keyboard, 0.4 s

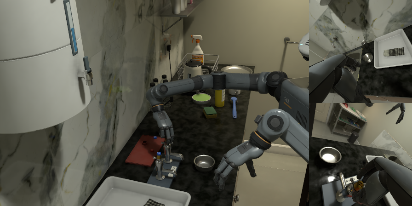R 15 882 1335, -1 100 -1, 36 -1 -93, 32, tips 17 22 123, 26 71 125, 6 71 124, -13 40 66. L 219 687 802, 0 100 0, 98 0 19, 96, tips 17 13 122, 29 -106 123, 6 -107 125, -18 -107 121. Base. Camera 1895, -2 46 89, 100 5 0

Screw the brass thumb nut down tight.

R> a1 q25 x11 thumb 0 1 0 index 0 -4 0 middle 0 -3 0 ring 0 0 1
